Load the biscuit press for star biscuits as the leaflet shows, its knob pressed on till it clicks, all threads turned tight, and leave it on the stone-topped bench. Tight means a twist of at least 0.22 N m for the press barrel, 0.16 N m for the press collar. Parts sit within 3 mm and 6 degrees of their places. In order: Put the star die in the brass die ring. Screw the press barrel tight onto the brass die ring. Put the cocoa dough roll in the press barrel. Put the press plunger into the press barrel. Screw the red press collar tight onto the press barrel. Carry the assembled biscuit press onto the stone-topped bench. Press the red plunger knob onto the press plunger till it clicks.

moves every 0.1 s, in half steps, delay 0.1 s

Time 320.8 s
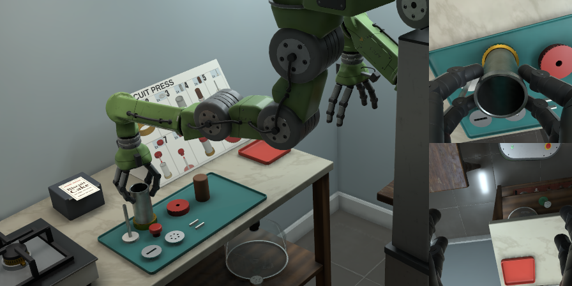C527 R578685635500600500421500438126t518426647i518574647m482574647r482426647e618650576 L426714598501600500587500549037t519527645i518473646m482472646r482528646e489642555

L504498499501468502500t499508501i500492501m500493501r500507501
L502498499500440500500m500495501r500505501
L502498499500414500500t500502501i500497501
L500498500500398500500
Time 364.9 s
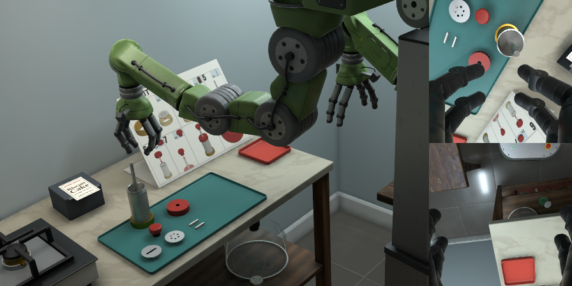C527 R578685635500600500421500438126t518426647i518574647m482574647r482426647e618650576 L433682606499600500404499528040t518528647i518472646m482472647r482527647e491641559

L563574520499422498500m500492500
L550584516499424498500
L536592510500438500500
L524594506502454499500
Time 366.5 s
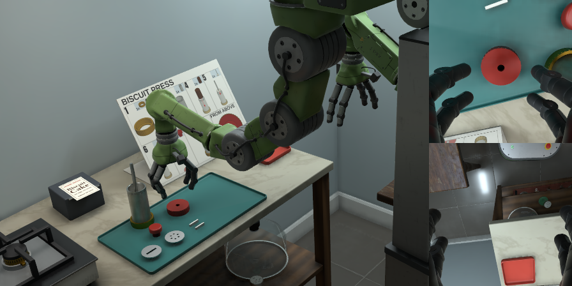C527 R578685635500600500421500438126t518426647i518574647m482574647r482426647e618650576 L449720611500600500410500456066t518541647i518459646m482460647r482541647e502664556

L501548497
L500552500
L501546497
L501534497t500497500i500503500m500503500r500497500
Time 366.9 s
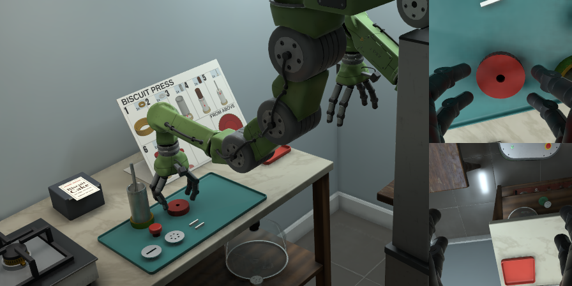C527 R578685635500600500421500438126t518426647i518574647m482574647r482426647e618650576 L449730611501600499410500456066t518541647i518459646m482460647r482541647e502665556

L501522497t500492500i500508500m500508500r500492500
L502514499t500488500i500512500m500512500r500488500
L502506499t500492500i500508500m500508500r500492500
Lt500493498i500511498m500511498r500489498
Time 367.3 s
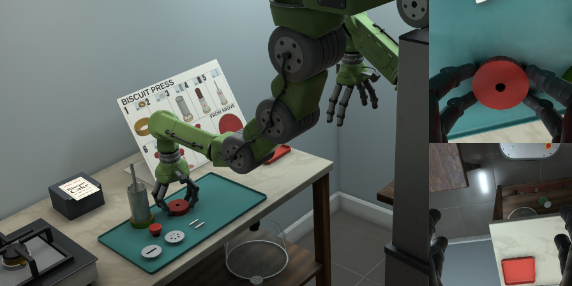C527 R578685635500600500421500438126t518426647i518574647m482574647r482426647e618650576 L448734611500600500410500456051t518533647i518466646m482467647r482534647e502666556

Lt500482494i500526492m500526492r500474492
Lt500472490i500540484m500540484r500460484
Lt500471489i500541482m500541482r500459482
Li500541483r500459483
L501496497m500540483
L501480497
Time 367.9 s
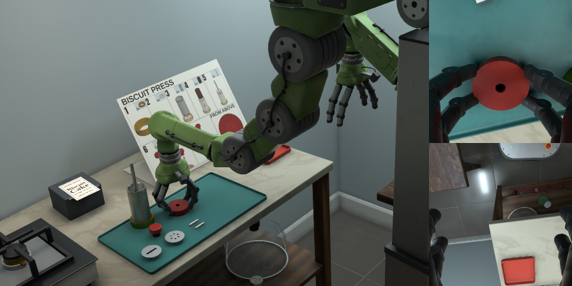C527 R578685635500600500421500438126t518426647i518574647m482574647r482426647e618650576 L449735611500600500410500456046t519531646i518469646m482469646r482532646e502666556

L502460499500498500500t499473490
L502440499500484500500
L500424500500466500500
L497414499500446500500
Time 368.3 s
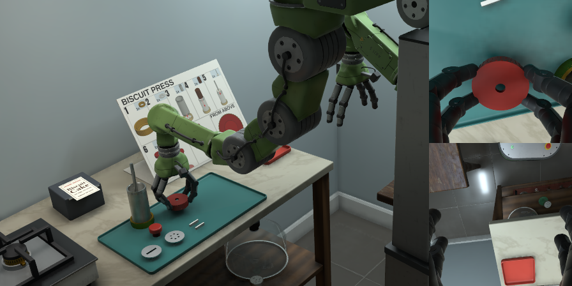C527 R578685635500600500421500438126t518426647i518574647m482574647r482426647e618650576 L449728611500600500412500453046t519531646i518468646m482469646r482531646e503665556

L497410497498430501500
L492408495497422499500
L487408494499420498500
L481410490500418500500
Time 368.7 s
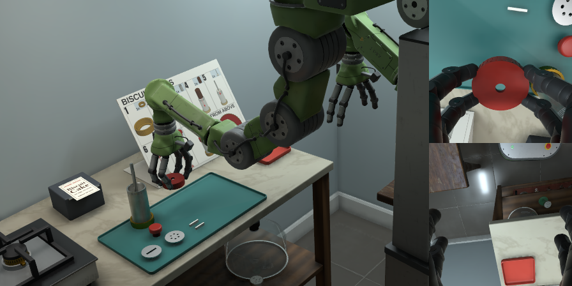C527 R578685635500600500421500438126t518426647i518574647m482574647r482426647e618650576 L448710611500600500441500419046t519531646i518468646m482469646r482531646e501662557

L476412487500418500500e474456511
L466418483499420498500e471440508
L456422478499420498500e468430505
L445434471499420498500e464432500
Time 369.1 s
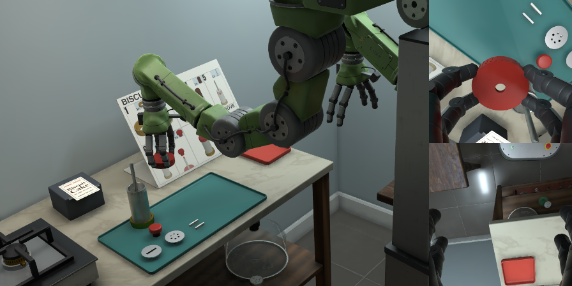C527 R578685635500600500421500438126t518426647i518574647m482574647r482426647e618650576 L442692609500600500495500400046t519531646i518468646m482469646r482531646e496654559

L440448469500420500500e461438497
L437470467498422501500e459460498
L442488470498424501500e465480498
L458506477500438500500
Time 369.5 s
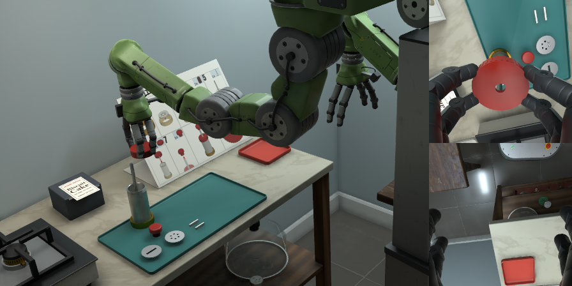C527 R578685635500600500421500438126t518426647i518574647m482574647r482426647e618650576 L430682603500600500550500413046t519531646i518468646m482469646r482531646e489642558

L476512485501454502500
L491510493501474502500
hold
hold
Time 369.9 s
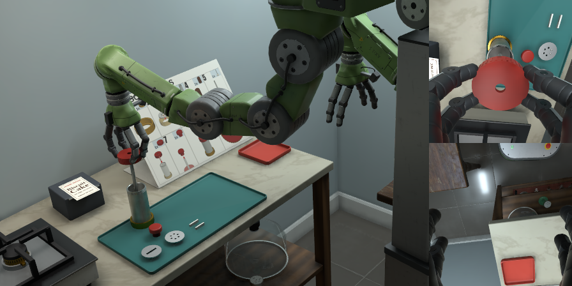C527 R577685635500600500421500438126t518426647i518574647m482574647r482426647e618650576 L423684599501600500577499436046t519531646i518468646m482469646r482531646e485642558

hold
L504514501
L505530502
L505538502
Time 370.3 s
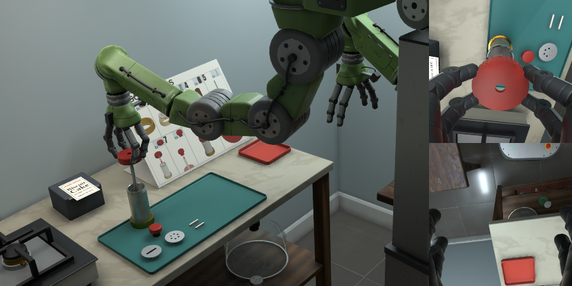C527 R578685635500600500421500438126t518426647i518574647m482574647r482426647e618650576 L424685599500600500577500436046t519531646i518468646m482469646r482531646e485643558

L503534501
L502522499
hold
hold
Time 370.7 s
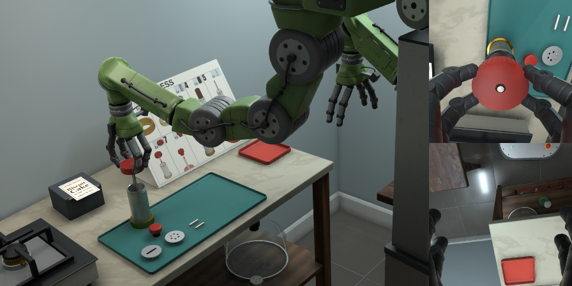C527 R577685635500600500421500438126t518426647i518574647m482574647r482426647e618650576 L424692600500600500577499436046t519531646i518468646m482469646r482531646e485647557

hold
L504498499
L504502499
L502520499
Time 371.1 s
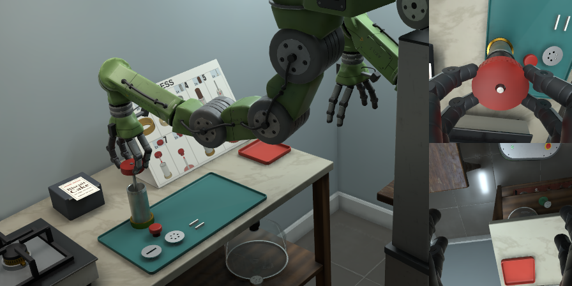C527 R578685635500600500421500438126t518426647i518574647m482574647r482426647e618650576 L424692600500600500577500436046t519531646i518468646m482469646r482531646e486647557

L502540499
L504556499
L504558499
L504546499
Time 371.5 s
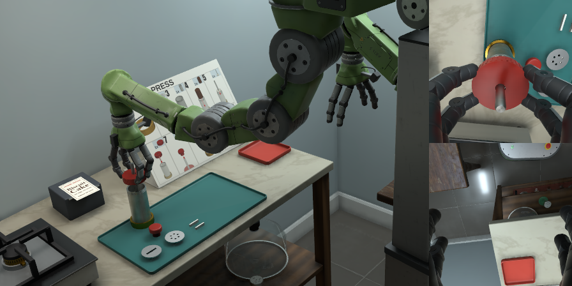C527 R578685635500600500421500438126t518426647i518574647m482574647r482426647e618650576 L424701600501600499577499436046t519531646i518468646m482469646r482531646e486651557

L502532499
L501524497t499473491i501541483m501540483r501460483
L504520499i501541483m501540483r501460483
L504512499i501540483m501540483r501460483
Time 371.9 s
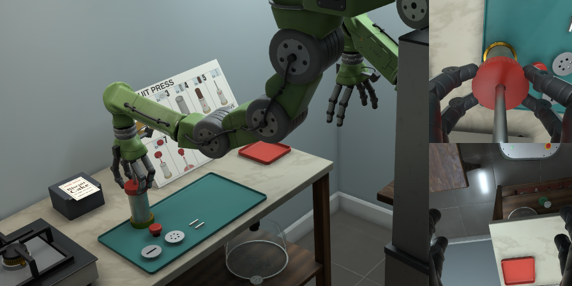C527 R578685635500600500421500438126t518426647i518574647m482574647r482426647e618650576 L424708600500600500577500436046t519531646i518469646m482469646r482532646e487654556

Li501540483m501540483r501460483
Li501540483m501540483r501460483
Li501540483m501540483r501460483
L504510499500504500500i501540483m501540483r501460483
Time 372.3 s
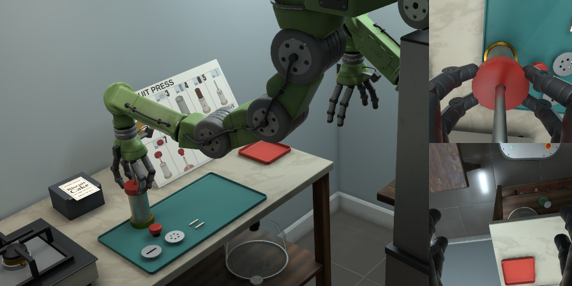C527 R578685635500600500421500438126t518426647i518574647m482574647r482426647e618650576 L424708600500600500577500436046t519531646i518469645m482469646r482532646e487654556

L504510499500522500500i501540483m501540483r501460483
L504512499499544498500i501540483m501540483r501460483
L504510499499574498500i501540483m501540483r501460483
L504510499500596500500i502540483m502540483r502460483
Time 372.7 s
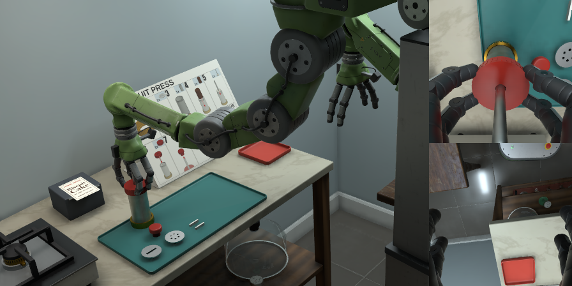C527 R578685635500600500421500438126t518426647i518574647m482574647r482426647e618650576 L424708600500600500562500421046t519531646i518469645m482469646r482532646e487654556

L504510499500606500500i502540483m502540483r502460483
L504510499498610501500i502540483m502540483r502460483
L504510499497612499500i502540483m502540483r502460483
L504510499499610498500i502540483m502540483r502460483
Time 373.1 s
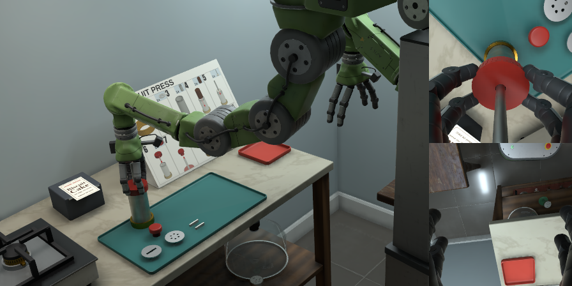C527 R578685635500600500421500438126t518426647i518574647m482574647r482426647e618650576 L424708600499600500492500400046t519531646i518469645m482469646r482532646e487652556

L504510499499610498500i502540483m502540483r502460483
L504510499500610500500i502540483m502540483r502460483
L504510499500610500500i502540483m502540483r502460483
L504510499500610500500i502540483m502540483r502460483e502486499
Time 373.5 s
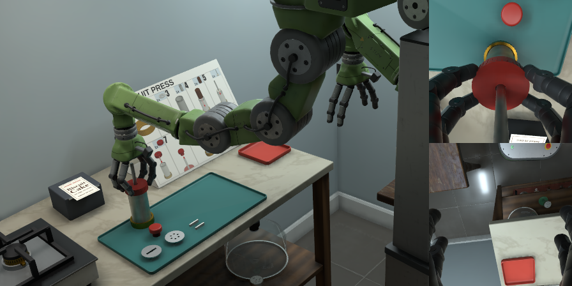C527 R578685635500600500421500438126t518426647i518574647m482574647r482426647e618650576 L424708600500600500424500435046t519531646i518469645m482469646r482532646e487650556

L504510499500610500500i502540483m502540483r502460483
L504510499500610500500i502540483m502540483r502460483
L504510499498610501500i502540483m502540483r502460483
L504510499497610499500i502540483m502540483r502460483
